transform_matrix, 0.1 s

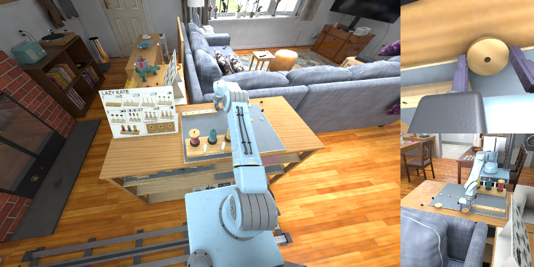R 792 -93 28, 21 -1 -98, -3 -100 0, 55. Base. Head -10 52. Camera 14 171 716, 61 -11 -79, -18 -98 0
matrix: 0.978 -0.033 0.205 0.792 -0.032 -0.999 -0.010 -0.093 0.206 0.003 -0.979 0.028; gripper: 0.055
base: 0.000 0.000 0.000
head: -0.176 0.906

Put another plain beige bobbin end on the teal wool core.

matrix: 0.978 -0.034 0.206 0.792 -0.032 -0.999 -0.010 -0.092 0.206 0.003 -0.979 0.039; gripper: 0.045
